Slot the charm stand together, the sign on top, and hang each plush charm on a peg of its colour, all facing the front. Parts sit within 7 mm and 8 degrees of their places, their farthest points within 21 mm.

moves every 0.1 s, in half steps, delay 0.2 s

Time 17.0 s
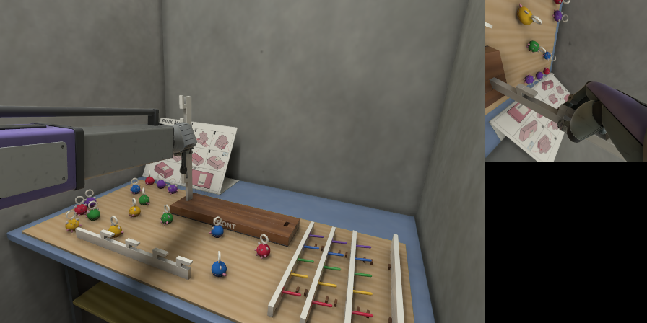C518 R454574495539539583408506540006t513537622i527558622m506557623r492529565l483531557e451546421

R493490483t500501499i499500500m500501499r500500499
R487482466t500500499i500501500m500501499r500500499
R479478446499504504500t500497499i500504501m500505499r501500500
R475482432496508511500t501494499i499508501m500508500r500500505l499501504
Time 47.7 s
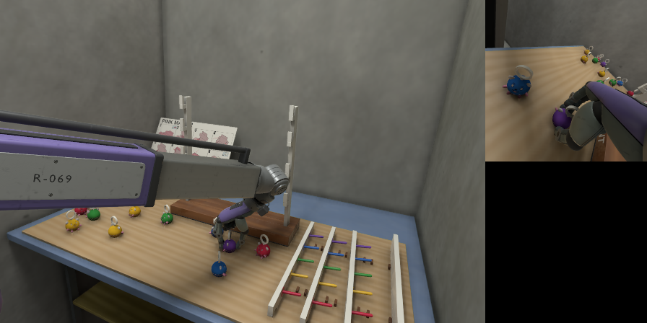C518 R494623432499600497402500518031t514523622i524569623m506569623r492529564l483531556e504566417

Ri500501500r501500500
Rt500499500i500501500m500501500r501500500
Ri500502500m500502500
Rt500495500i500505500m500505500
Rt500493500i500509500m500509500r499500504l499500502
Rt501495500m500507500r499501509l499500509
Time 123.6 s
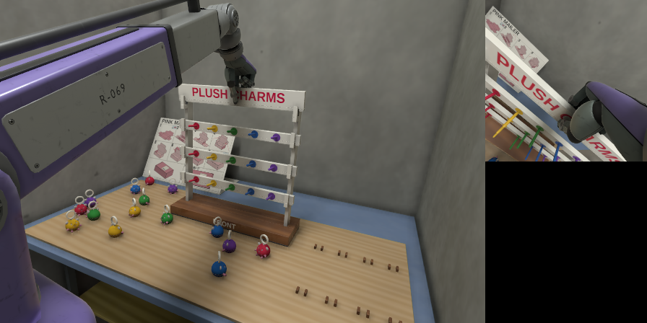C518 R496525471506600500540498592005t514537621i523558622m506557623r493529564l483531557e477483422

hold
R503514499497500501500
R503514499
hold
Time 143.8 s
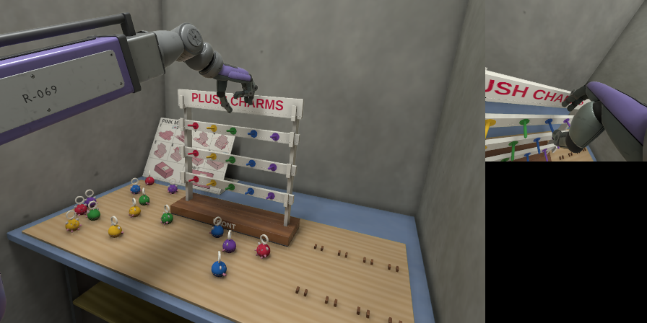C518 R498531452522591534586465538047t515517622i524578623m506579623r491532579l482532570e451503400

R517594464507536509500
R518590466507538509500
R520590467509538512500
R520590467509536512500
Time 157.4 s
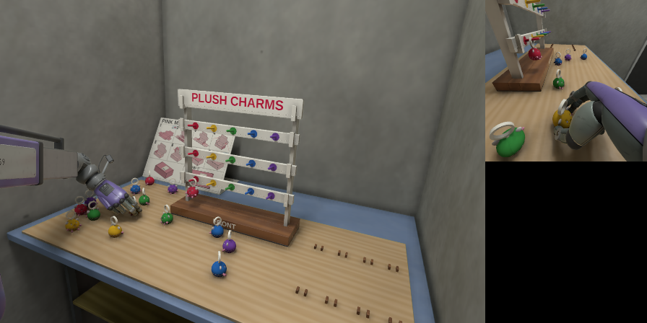C518 R411620479540582540571500429031t515524622i524570623m506569623r492529569l484531559e373571452

R568454482500482500500r500500496
R578458479497480501500
R580460477497478501500
R582464478500478500500
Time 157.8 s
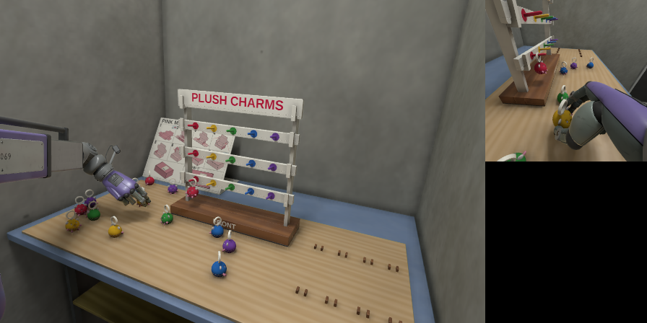C518 R422610476535583544578500438031t515524622i524570623m506569623r492528566l483531557e385562444

R583468476500480500500
R584474472500480500500
R587478471500480500500
R589482470500480500500
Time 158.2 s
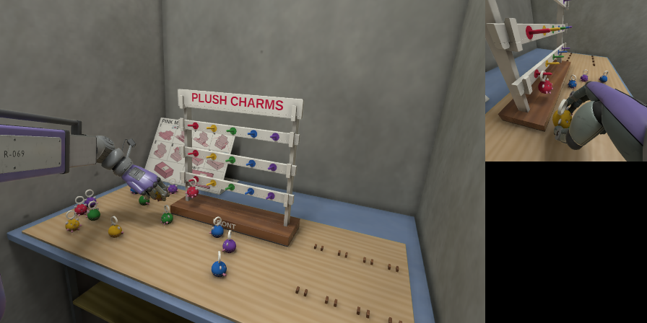C518 R437604473528584547586500449031t515524622i524570623m506569623r492528565l483531556e397557436

R590484468498480499500
R592488467498480499500
R589492470500480500500
R572498483500486500500
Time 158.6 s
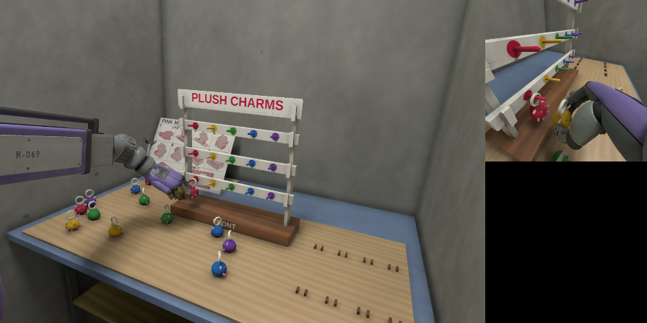C518 R455600467520585550593500463031t515524622i524570623m506569623r492528565l483531556e414554425

R547502498500492500500
R529504514
R520506522
R509504518
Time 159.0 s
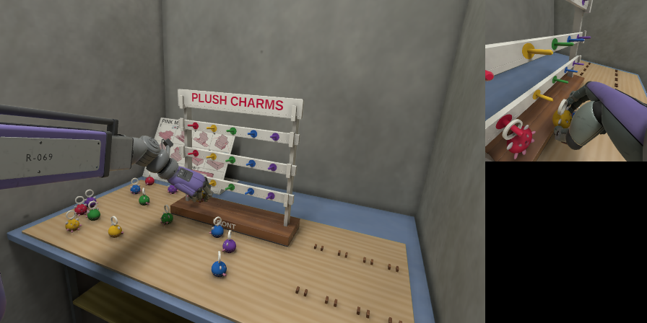C518 R470600463513585551596501473031t515524622i524570623m506569623r492528565l483531556e428553419

hold
R501498498
hold
R501498498
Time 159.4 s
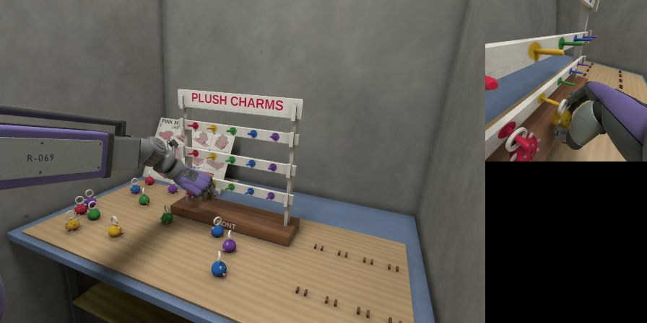C518 R473601467514585551596501473031t515524622i524570623m506569623r492528565l483531556e430554422

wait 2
R507500511499502502500
R514504522
R516508527498502499500
R512510526498502499500
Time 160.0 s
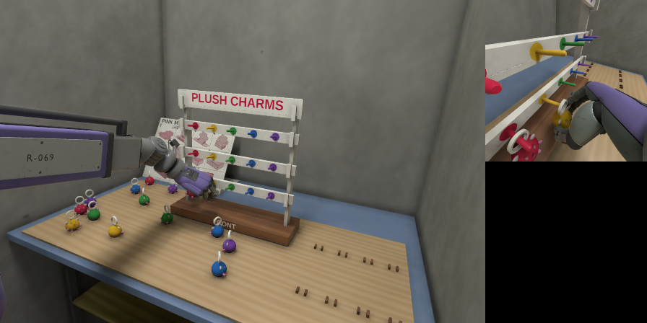C518 R474601469514585551596501473031t515524622i524570623m506569623r492528565l483531556e431554425

R509508518
R507506511t501509498i499496500m500495499
R503504503t500503500i500499500m500498500r500500499
Rt500499500i500501500m500501500r500500501l500500501
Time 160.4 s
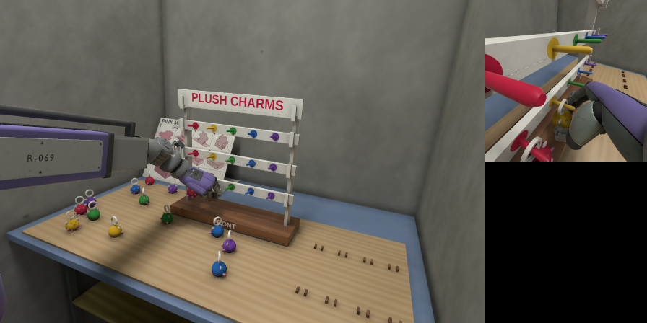C518 R476603473514586550596501472031t515524622i524570623m506569623r492528565l483531556e433556430

Rr499500500l500500499
Rt500499500i500501500r500500499l501500500
Ri500501500m500501500r500500499l501500500
Rl500500501
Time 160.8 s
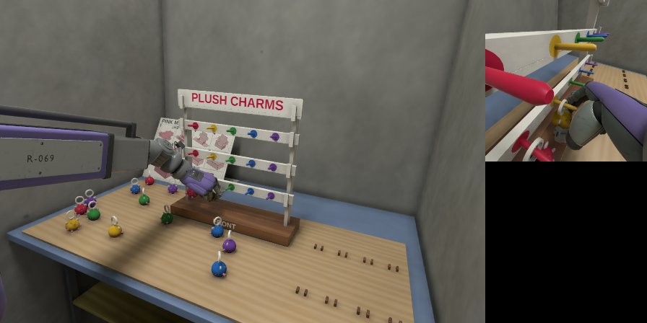C518 R476604474514586550596501472034t515522622i524572623m506571623r491528566l483531556e433557430

hold
Ri500499500
Rm500502500r500500503l500501504
Ri500501500l500500505
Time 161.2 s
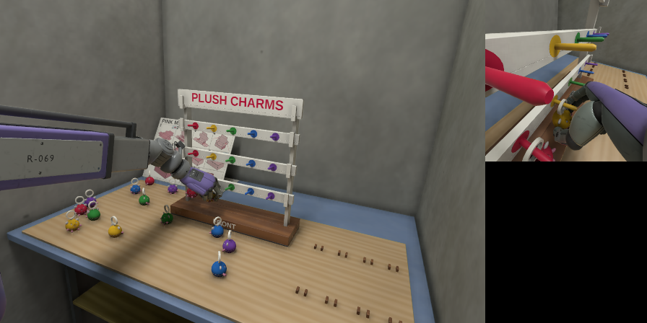C518 R476604474514586550596501472035t515521622i524572623m506571623r492528565l483531556e433557430

Rt500499500i500502500m500503500r500502506
Rr500502505l500499506
Rr500502506l500500504
Ri500501500r499501506l500500503
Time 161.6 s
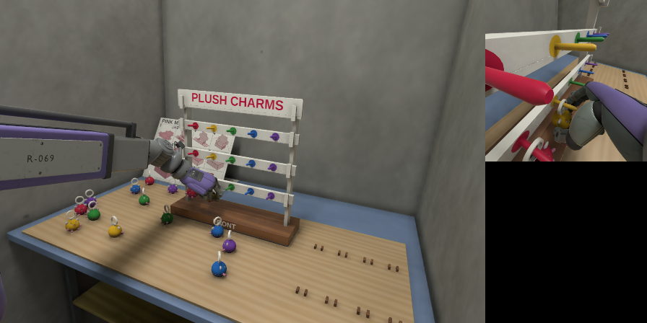C518 R476604474514586550596501472037t515521622i524573623m506574624r492529570l483531561e433557430

Rm500500499r499501503l500500503
Rr500501503l499502506
Rl499502506
Rt500499500i500501500m500501500
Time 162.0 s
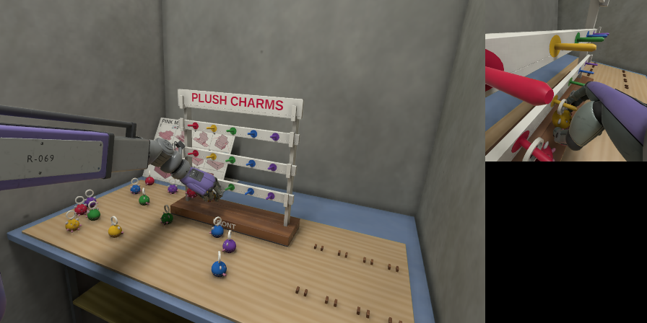C518 R476604474514586550596501472039t515521622i524574623m506575623r491531576l483530565e433557430

hold
Ri500501500
Rt500499500m500501500
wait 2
Rt500499500i500501500m500501500
Rt500498500i500502500m500502500
hold
Rm500501500
hold
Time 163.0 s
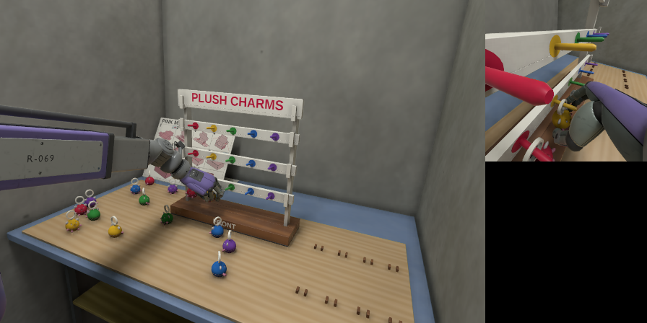C518 R476604474514586550596501472044t515518622i524577623m506578623r492531578l482532570e433557430

hold
R496498482t500499500i500501500m500501500
R487498464
R470498447502504501500
R450502438504510501500
R422508445506518500500
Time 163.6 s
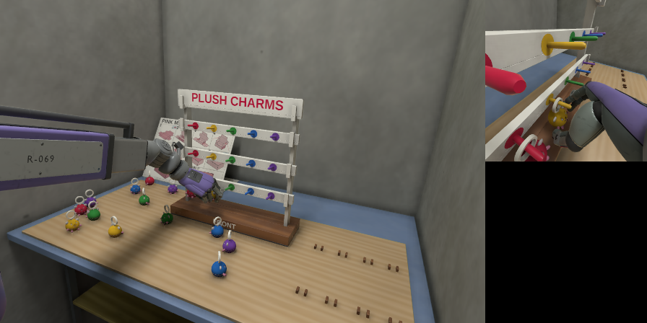C518 R474604469514585550596501471046t515517622i524578623m506579623r492531578l482532570e430556424

R399514462506524500500
R387520483505526498500
R390526499503528497500
R400534513501528498500
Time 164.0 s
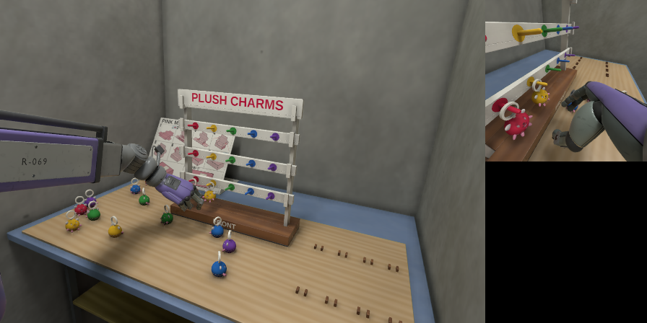C518 R459605460520583551592502461046t515517622i524578623m506579623r492531578l482532570e417558419

R419542526501524498500
R458542530500514500500
R492536523
R506522513499502502500
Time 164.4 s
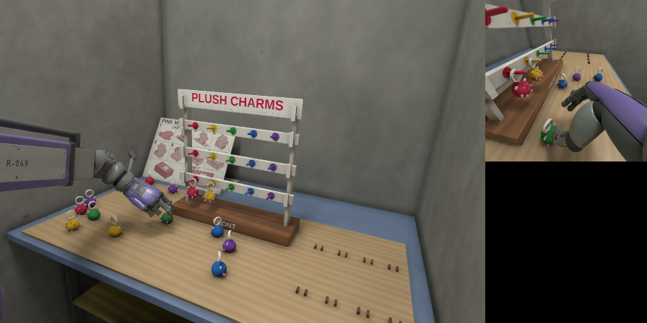C518 R438614463533581548582500443046t515517622i524578623m506579623r492531578l482532570e396567430

hold
hold
hold
hold
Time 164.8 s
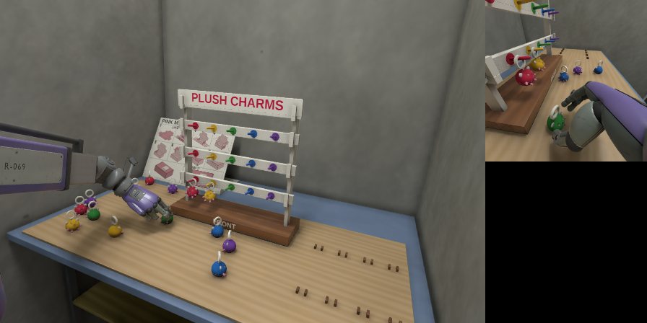C518 R438618465533582547581500441046t515517622i524578623m506579623r492531578l482532570e396570432

R505510504
R511522512t500502500i500498500m500498500
R511526517t500506500i500495500m500495500
R512524515t500509500i500491500m500492500
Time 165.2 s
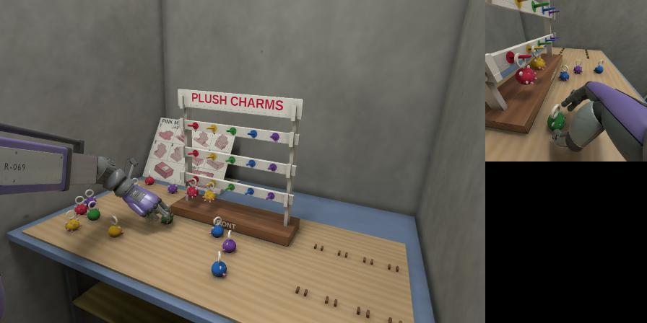C518 R439619466533582547581500441046t515517622i524578623m506579623r492531578l482532570e397570432

R508514507t500505500i500494500m500495500
Rt500504500i500494500m500495500
R501500498t500499500i499498500m500498500
Rt500505498i499496499r500500499l501500500
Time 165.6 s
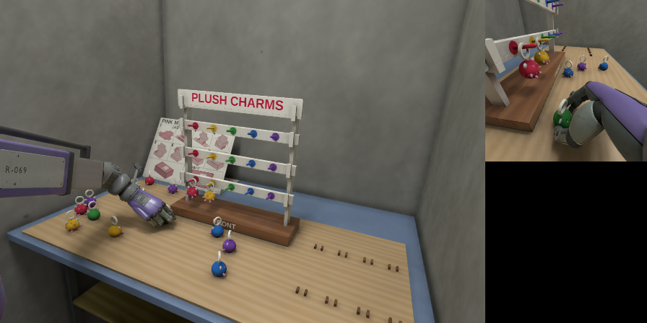C518 R441623469533582547581500441034t515523622i524572623m506572623r492531578l482532570e398575436

Rt501510497i499494499m500497499r500499496l501499497
Rt501513496i499493498m500495498l502499496
Rt501512497i499493499r500499496
Ri499492499m500494498r500499496l502499496
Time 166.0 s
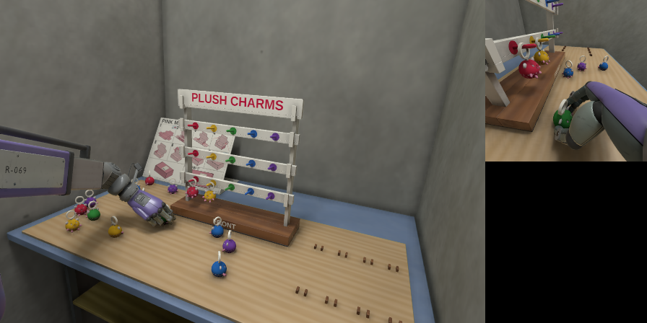C518 R440623469533582547581500442032t515524622i524571623m506571623r492531576l482532569e398575436

Rr500499496l501499496
Rr500499496
R501496498r500499496l501499496
R503484499r500499496
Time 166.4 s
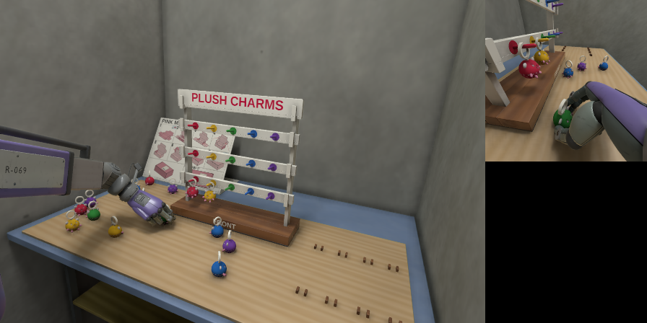C518 R440623469533582547581500442031t515524622i524570623m507571622r492530572l483530563e398575436

R510468497498498499500
R534456487498492499500r500499496l500501498
R563450478499486502500
R585454471499482502500r500500496
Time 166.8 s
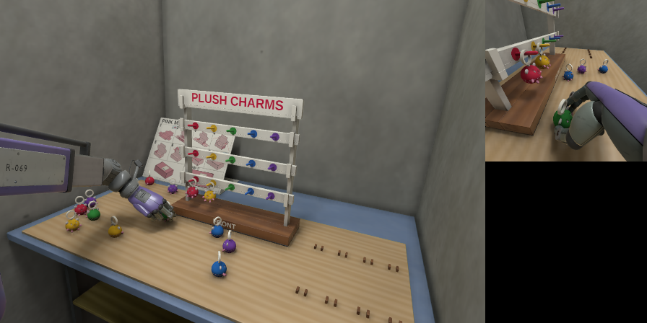C518 R443618468532582547583499444031t515524622i524570623m507570622r492529568l484530560e401570434

R594458468499480502500l500501498
R599460467497478501500
R599460467497478501500r499500497
R599460465500478500500
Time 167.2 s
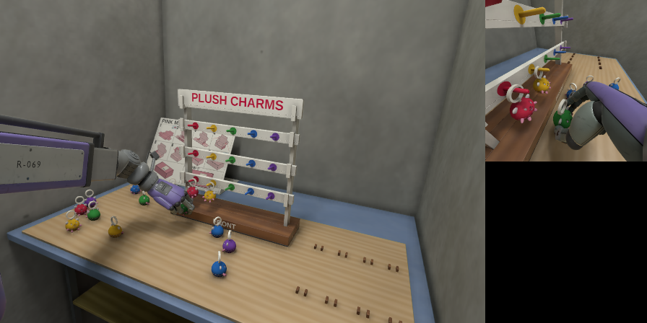C518 R459610462525584549589501454031t515524622i524570623m507570622r492528566l483531557e414563426

R596462468500480500500
R586470479498482499500
R570478495498486499500
R548490508
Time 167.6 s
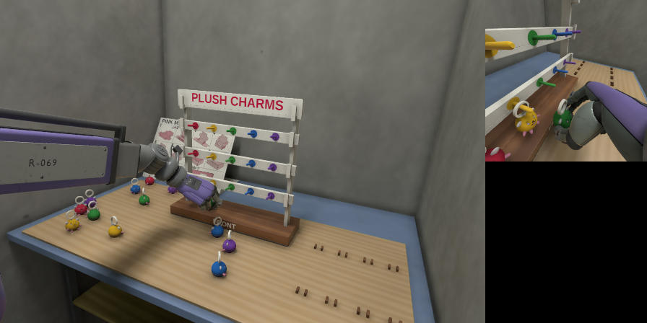C518 R481602456515585551596501470031t515524622i524570623m507570622r492528564l483531556e436555413

R527498520500498500500
R511502517
R504500506
hold
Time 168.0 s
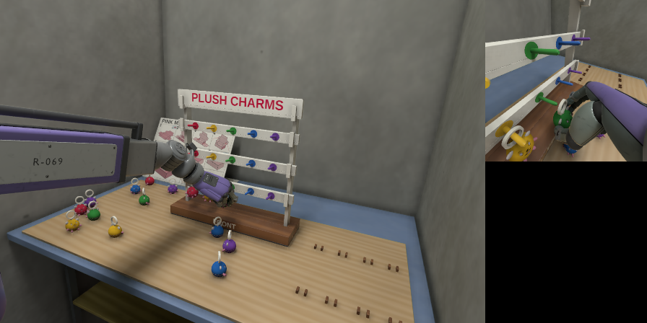C518 R488601459513585551596501474031t515524622i524570623m507570622r492528564l483531556e443554415

hold
hold
R505502510504502499500
R509504522505504498500
R513506530505504498500
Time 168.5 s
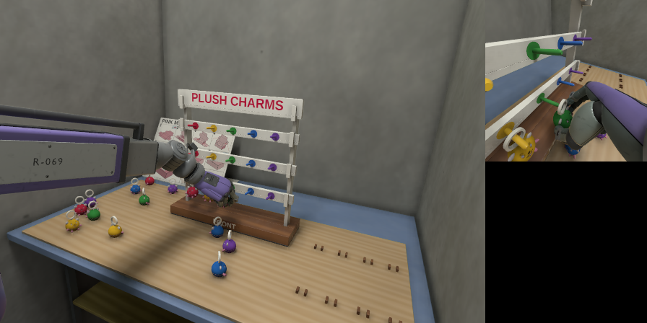C518 R488601459513585551596501473031t515524622i524570623m507570622r492528564l483531556e443554416

R513506528503504499500
R510508520
R504510512t501509498i499494499m499496499
Rt500503500i500498500m500499500r500500499
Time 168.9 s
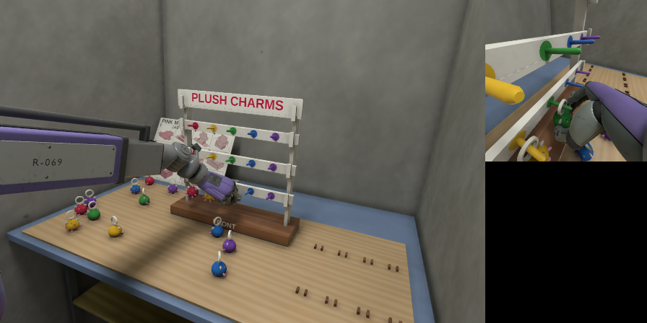C518 R491603465516583553596501471031t515524622i524570623m507570622r492528564l483531556e445556421

Rt500499500i500501500m500501500r500501500
R501498498r499500500
Rt500499500i500501500m500501500r499500500
Rm500501500r500499500
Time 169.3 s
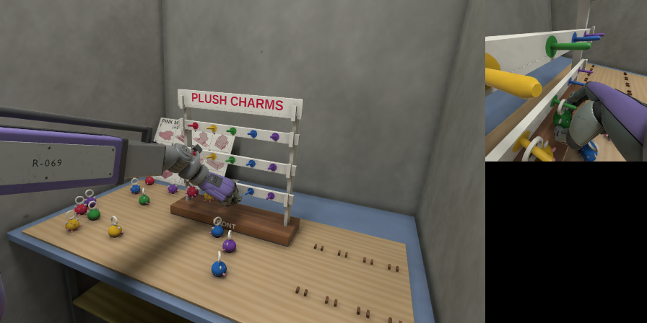C518 R491604466516583553596501471034t515523622i524572623m506572623r492529564l483531556e445558423

Rr500500499
hold
Rm500499500r500500499
hold
Rt500499500i500501500m500500499
Ri500502500m500501500
hold
Ri500502500m500501501r500500503l500499504
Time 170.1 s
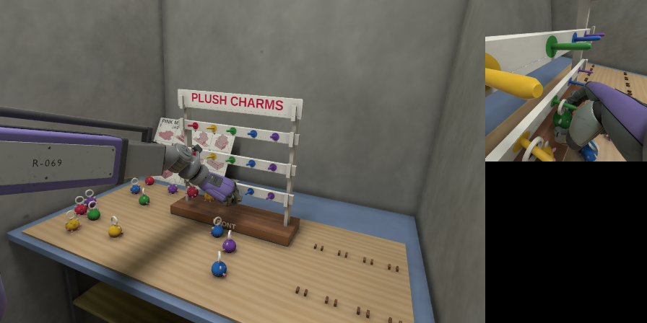C518 R491604467516583553596501471035t515522622i524572623m506572623r492528565l483531556e445558423

Rm500501500r500501506l500500505
Rm500501500l500500507
Ri499500500r500502509l500501510
hold
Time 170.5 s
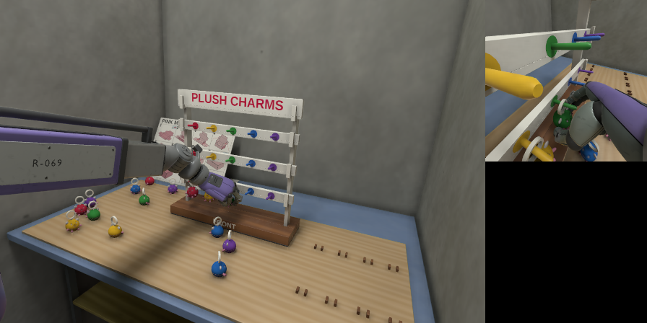C518 R491604467516583553596501471038t514521622i524575623m506573623r492528568l483531559e445558423

Rt500499500m500501500r499502505l500501506
Rt501498500i500501500m500502500r499501502
Rl500501502
Rl500501502
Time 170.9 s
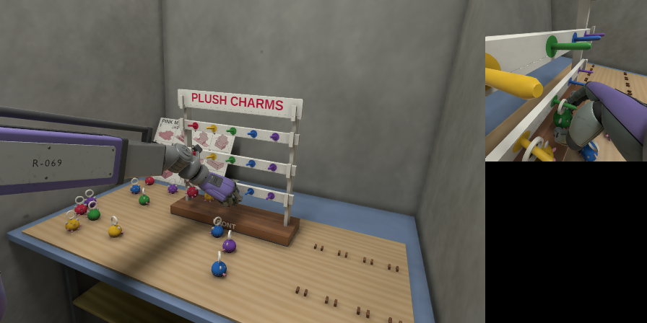C518 R491604467516583553596501471039t514521622i523575623m506574623r491531577l482531568e445558423

Rt500499500
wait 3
Rt500499500i500501500m500501500
Rt500498500m500502500
hold
Rt500499500m500501500
hold
hold
R497498484t500499500i500502500m500501500
R492498468
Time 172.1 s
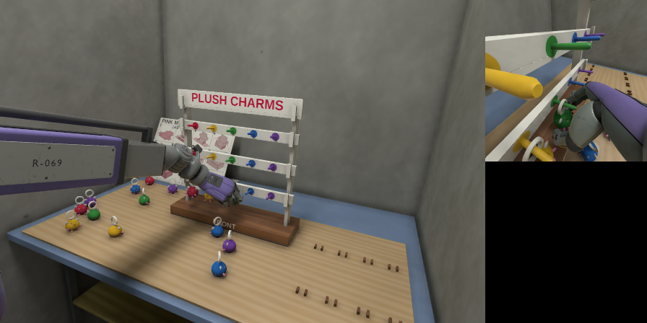C518 R491604467516583553596501471045t515518622i524577623m507578623r491531578l482532570e445558423

R484500450496504501500
R478504441490508503500
R479508452483512507500
R483512471474516508500
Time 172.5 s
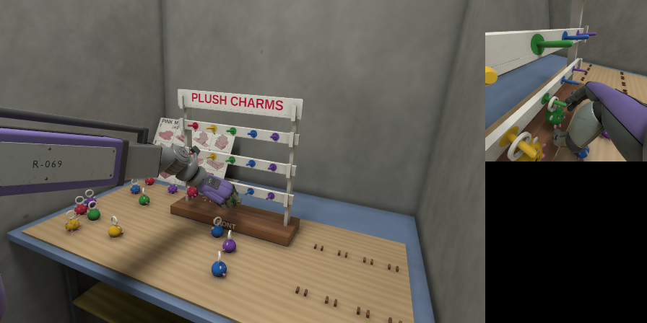C518 R489604459516584551595500469046t515517622i524578623m507579623r491531578l482532570e442557416

R484516479469518508500
R483518481469520508500
R484522486471520509500
R489528490476516508500
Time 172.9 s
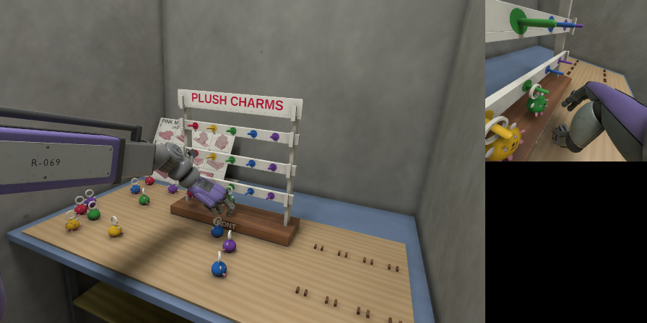C518 R485608452516593534591499458047t515517622i524579623m507579623r491531578l482532570e440556422

R498534495483510505500
R502534501
R501520503497502501500
R500506500
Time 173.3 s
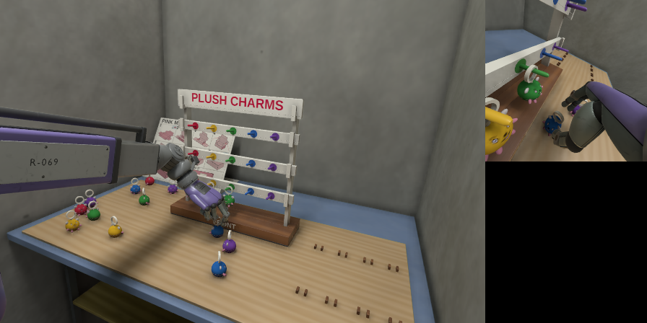C518 R483613449515597519586496450047t515517622i524579623m507579623r491531578l482532570e440560429

hold
hold
hold
R504512501
R505524504t500502500i500504500m500498500
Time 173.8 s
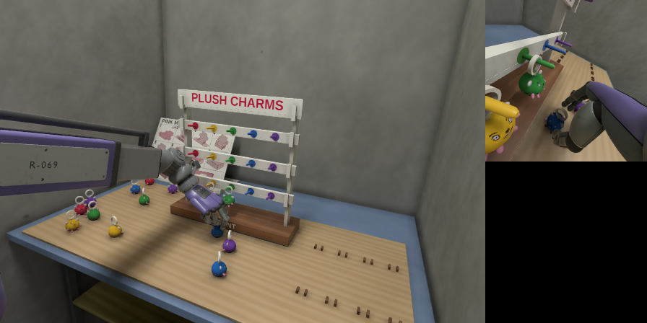C518 R483616450515597517586496449047t515517622i524579623m507579623r491531578l482532570e440562430

R505532504t500505500i500500499m500495500
R505528504t500509500i500496500m500492500
R503516503499502502500t500509500i500492500m500495500
Rt500503500i500490500m500495500
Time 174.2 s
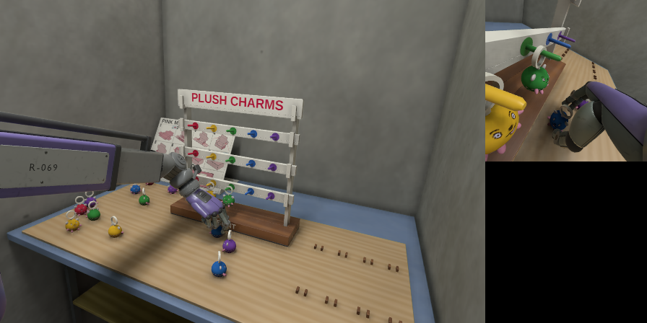C518 R484621451515597517586496449045t515519622i524581623m507577623r491531578l482532570e441566431

R499500497500500500500t500497500i500494500m499500500
Rt500499500i500496500m500499500
R501500498t500506498m500498499
Rt501511498i499495499m500495499r501499496l501499497
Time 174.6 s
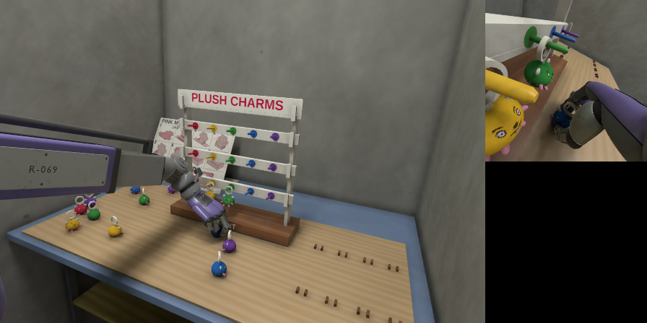C518 R484623451514598517586496449034t515522622i524571623m506572623r491531578l482532570e442568432

Rt501507498i500496499m500497499
Rt501507499i499495499m500496499r500499496l502499496
Rr500499496l502500496
Rt500508498r500499496l501500496
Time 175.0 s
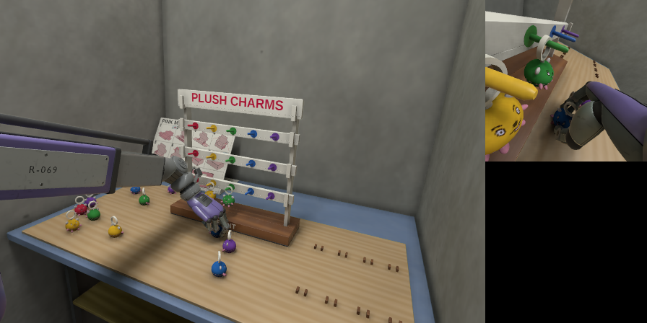C518 R484623451514598517586496449032t515524622i524570623m506571623r492531576l482531567e442568432

R501498498500498500500r500499496l501499496
R501496498500488500500r500499496l501499496
R501496498500476500500t501508498r500499496
R501496496502458501500
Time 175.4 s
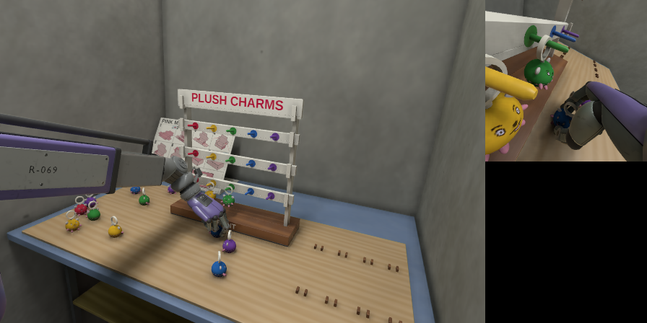C518 R484623451514598517586496449031t515524622i523570623m506571623r492529572l483531563e442568432

R503496497502440501500r500499496l500501499
R503494497500432500500t501509498i500495499m500496499r500500496l500501499
R503496497500430500500t501510498i500494499m500495499l500501499
R503498497502430501500t501511497r500500497l500500499
